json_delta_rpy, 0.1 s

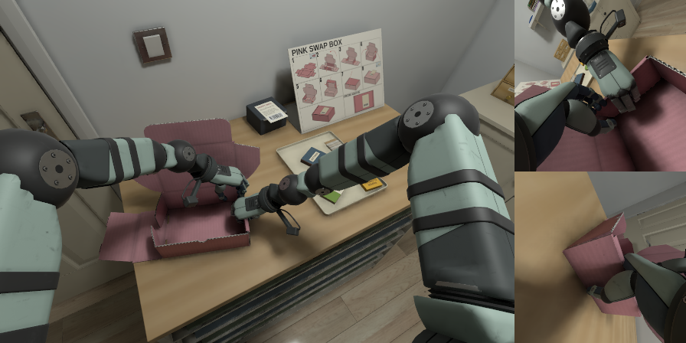R 491 -74 19, 30 7 -95, 8 99 10, 4, tips 12 27 105, 18 44 106, 2 45 103, -10 46 101. L 530 -53 83, 5 -2 -100, -3 100 -2, 27, tips 13 -19 105, 18 -57 105, 3 -60 104, -10 -60 102. Base. Head -14 49. Camera 128 -19 636, 64 -16 -75, -25 -97 0

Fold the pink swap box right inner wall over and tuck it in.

{"right": {"grip": 0.00, "index": {"index_x": 0.5, "index_y": -1.3, "index_z": -1.4}}, "left": {"grip": 0.38}}
